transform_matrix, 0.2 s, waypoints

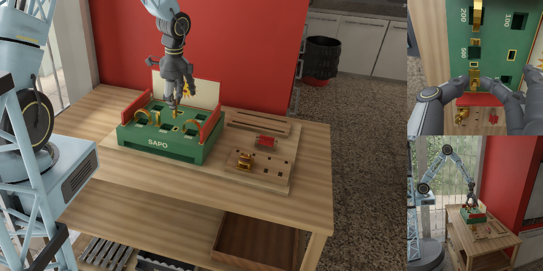R 603 -176 209, 3 -1 -100, 100 -9 3, 14, tips 0 -21 175, 30 99 175, 0 17 177, -30 98 175. Camera -403 -508 777, 81 18 -56, 24 -97 4
matrix: 0.086 0.996 0.032 0.603 0.996 -0.086 -0.006 -0.176 -0.003 0.032 -0.999 0.209; gripper: 0.014; thumb: 0.000 -0.021 0.175; index: 0.030 0.099 0.175; middle: 0.000 0.017 0.177; ring: -0.030 0.098 0.175

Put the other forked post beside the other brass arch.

matrix: 0.086 0.996 0.038 0.604 0.996 -0.086 0.000 -0.176 0.003 0.038 -0.999 0.182; gripper: 0.000; thumb: 0.000 -0.008 0.170; middle: 0.000 -0.002 0.169; ring: -0.030 0.098 0.176
